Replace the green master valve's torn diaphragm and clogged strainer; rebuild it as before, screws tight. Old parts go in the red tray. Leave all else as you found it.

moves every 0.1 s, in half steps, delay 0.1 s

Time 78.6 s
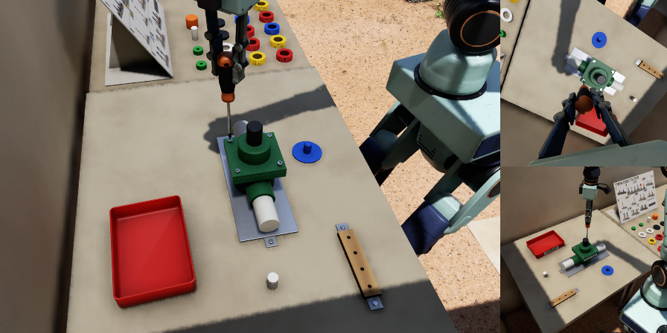C547 R491611410499600500582501443032e571518439

R498514500500452498500
R498510502500412498500
R500508502500392498500
R500508502500388500500e491504523
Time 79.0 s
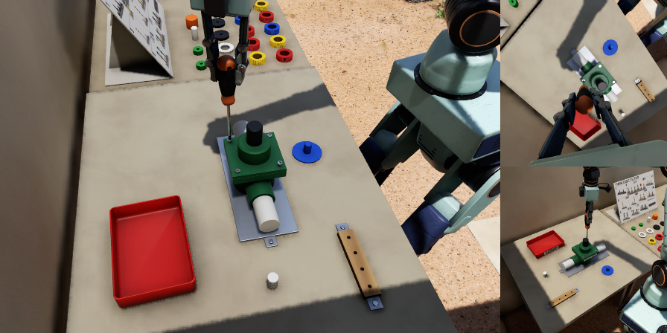C547 R491612410500600500599500483032e570519440

R500508500500388500500
R498508500500386498500
R496508500500386498500
R498508500500386500500e487510526
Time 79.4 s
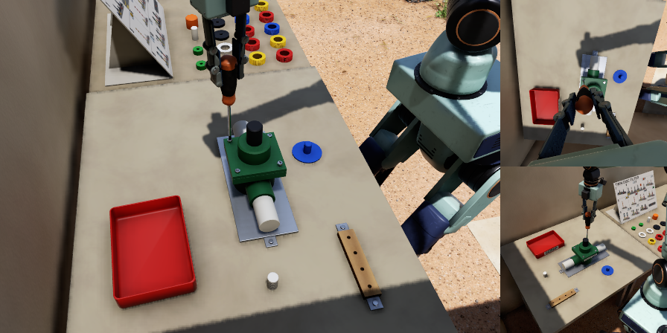C547 R491612410500600500578500562032e568519444

R498508500500388500500e489510529
R500506500498388500500e489512527
R498506500498388500500
R500506500500386500500
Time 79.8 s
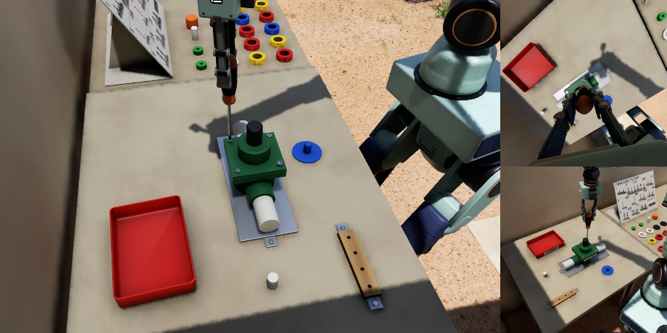C547 R491612410499600500507500600032e566521449

R500506498500386500500e482516534
R500506500500388500500
R498506500498386500500
R500506500498388500500e478524537
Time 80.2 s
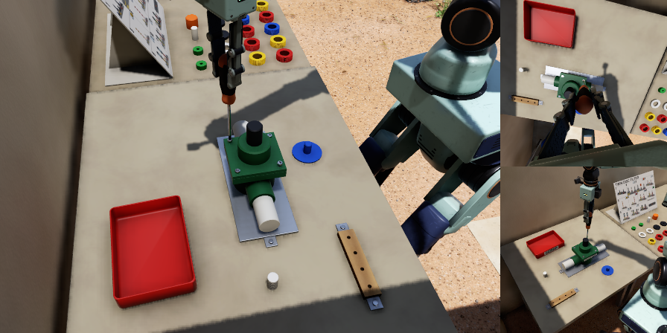C547 R491612410499600500431499572032e563524456

R500506500500388500500
R500506500500386500500
R498506500500386500500e475532539
R498506500500388500500
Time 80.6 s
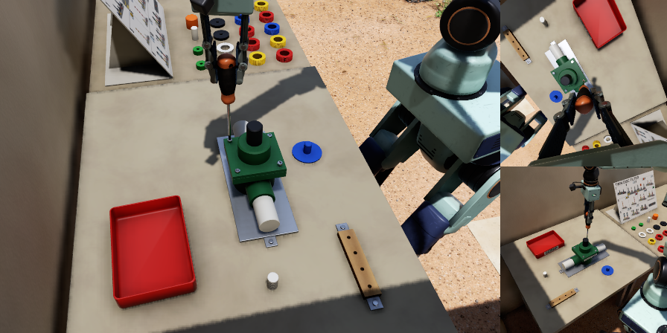C547 R491612410500600500400500497032e559529463

R498506502498388500500
R500506502498388500500e476540537
R500506500498386500500
R500506500498394500500
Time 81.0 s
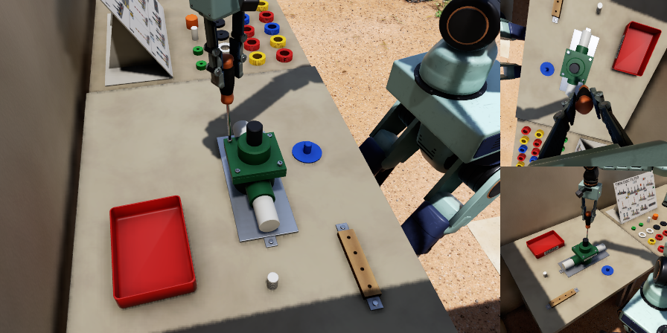C547 R491612410500600500435500424032e554536470

R500506500498434500500
hold
hold
R500506498500498500500
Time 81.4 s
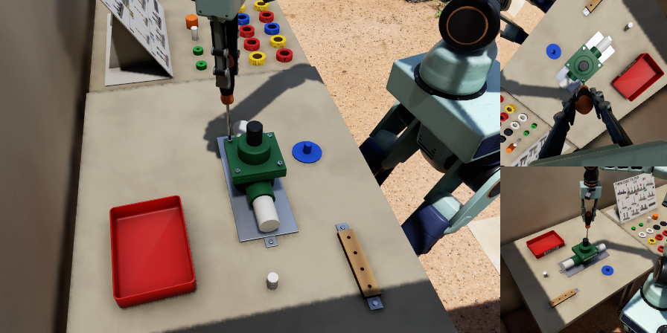C547 R491612410500600500469500405032e551541473

hold
R500504500
R500496500498500500500
R500488500498508500500
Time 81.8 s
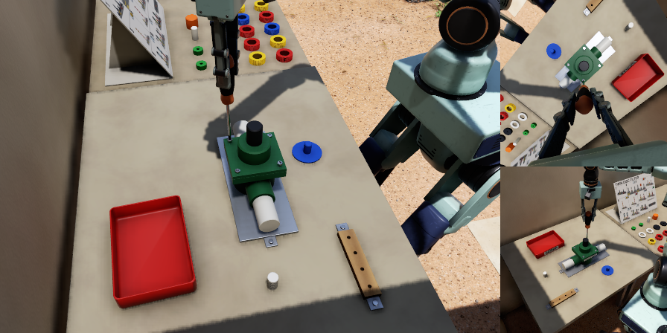C547 R491612410500600500470500405032e551541473

R500486498500546500500e509484491
R500494498500588500500e516472482
R498500498500608500500
R498500500500610500500
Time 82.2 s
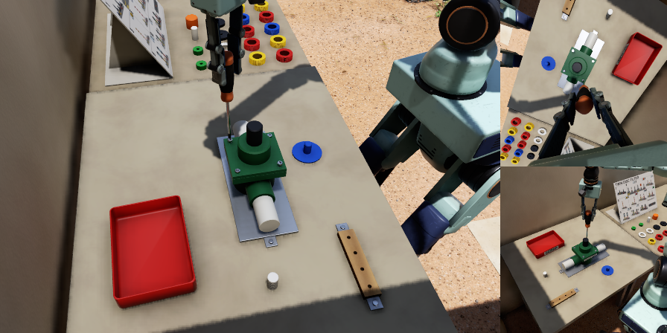C547 R491611410500600500432500427032e553538472

R500498500500610500500
R500498502500610500500e522470469
R498498502500610500500
R498500500500612500500
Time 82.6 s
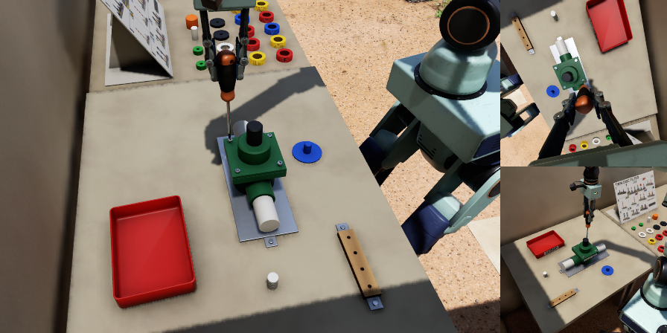C547 R491611410499600500400499501032e559530465

R500500500500610500500e518478466
R500500500500612500500
R500500504500612500500
R500498502500612500500
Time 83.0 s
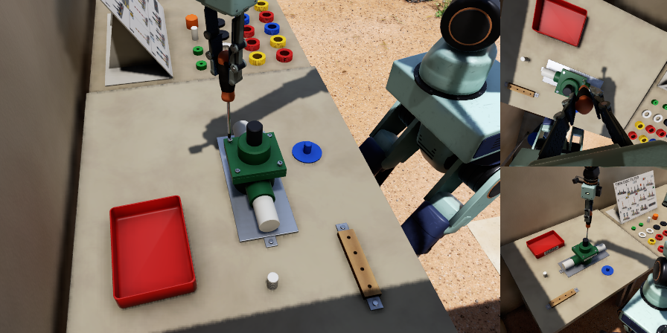C547 R490611410499600500433500574032e563525457

R500500500500612500500e511486473
R500500500500612500500
R502500502500610500500
R502498502500610500500
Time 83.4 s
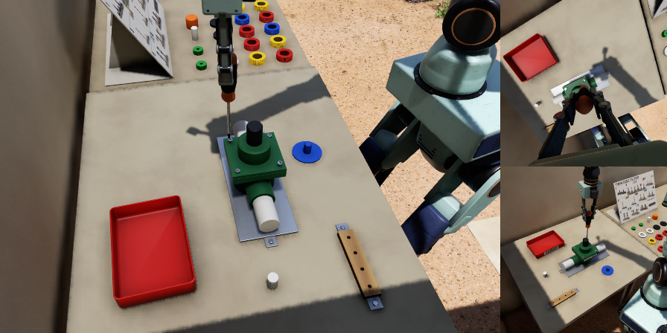C547 R490611410499600500510500599032e566521450

R500500502500612500500e508494481
R500500500500612500500
R502500500500610500500
R502498500500612500500
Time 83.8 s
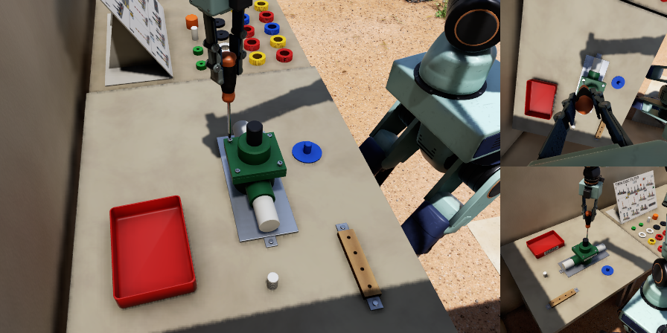C547 R491611411500600500581500559032e568519445

R502500500500612500500
R502500500500612500500e505498487
R502500500500610500500
R500500500500604500500
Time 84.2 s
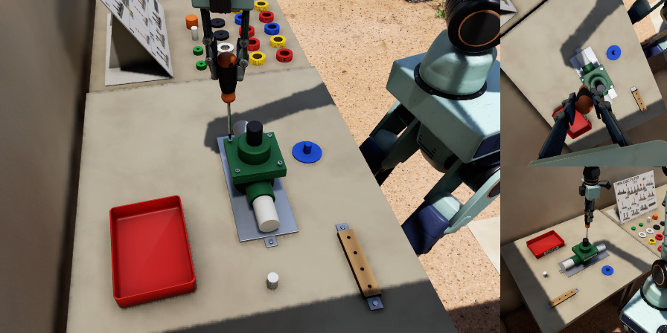C547 R491611410500600500598500479032e570518441

R500500498500564500500
R500500498500524500500
hold
R500498502
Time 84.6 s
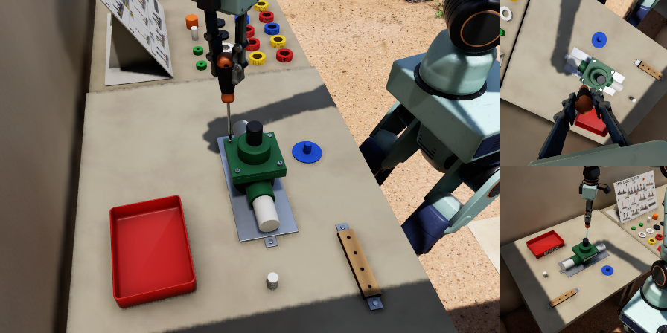C547 R491611410500600500582500443032e571518439

hold
hold
R500510500
R500518500502494500500
R500514502502456500500
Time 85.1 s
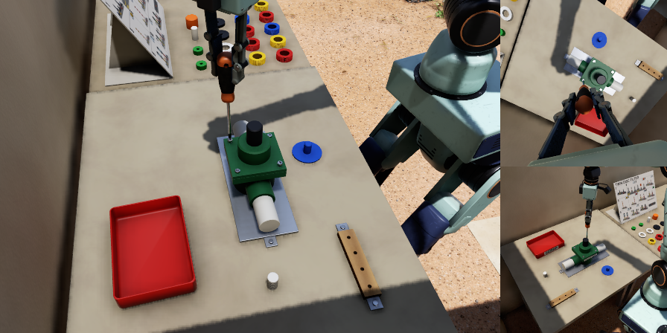C547 R491611410500600500583500444032e571518439

R500510502500412500500
R500508502500390500500e491504521
R498508502500386500500e489506526
R498506502500388498500e489508522
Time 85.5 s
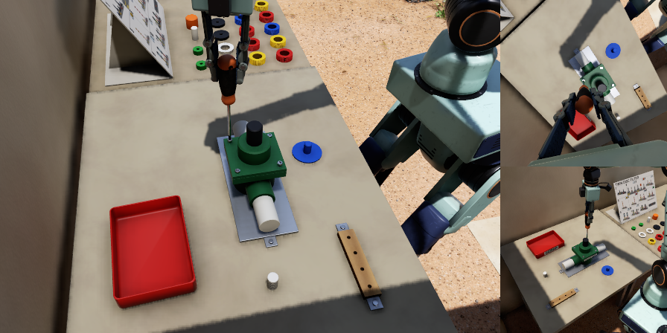C547 R491612410499600500600501494032e570518441

R498506500500388498500
R500506500500388500500
R500506500500386500500e489508526
R498506500500386500500
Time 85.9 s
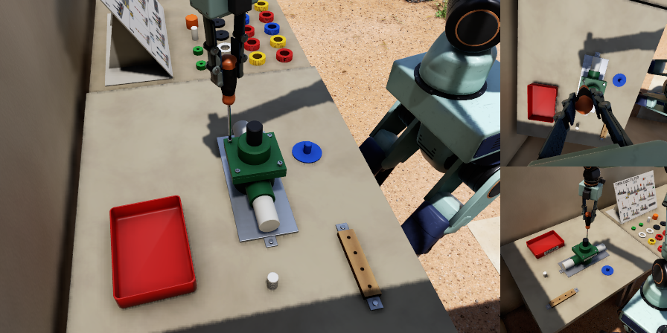C547 R491612411499600500572500569032e568520445

R498506500500388500500
R498506500500388500500e484514530
R500506500500388500500
R500506500500388500500
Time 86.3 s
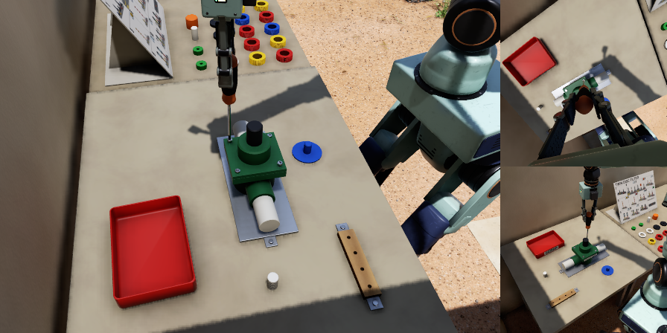C547 R491612410499600500497500600032e566522451

R500506498500386500500e480520535
R500506498500388500500
R498506500500386498500
R500506500500386500500e477528539
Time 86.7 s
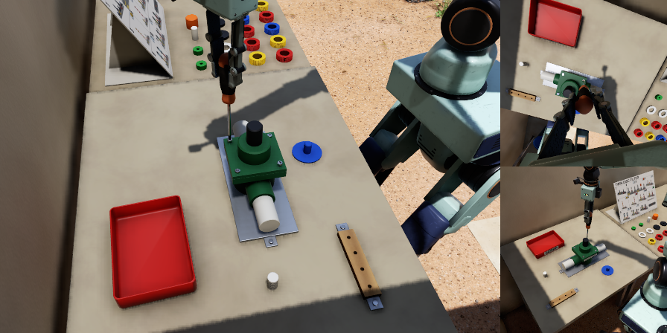C547 R491612410499600500424499565032e563525458

R500506500500388500500
R500506502498386500500
R500506500498388500500
R500506500500388500500e472538536
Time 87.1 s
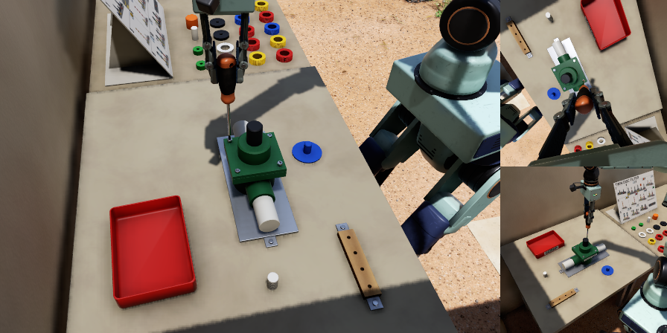C547 R491612410500600500401500487032e558531465

R500506500500386500500
R500506500500388500500
R500506500498396500500e473540529
R500506500498434500500
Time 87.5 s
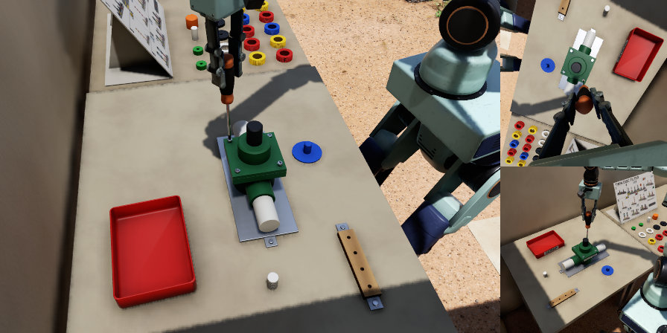C547 R491612410500600500443500418032e553538472

hold
R500506500500494500500
R500506500500498500500
R498506500
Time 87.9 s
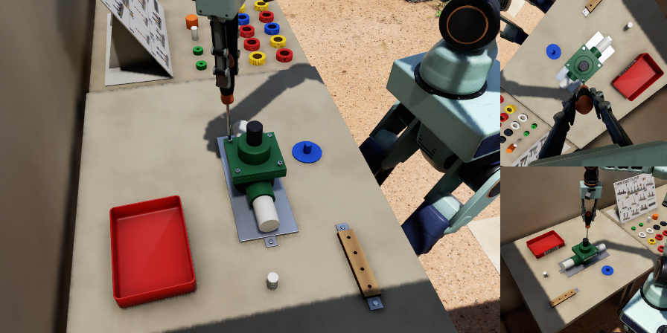C547 R491612410500600500469500405032e551542474

R498504500
R500496500
R502488498500508500500
R500486498500546500500
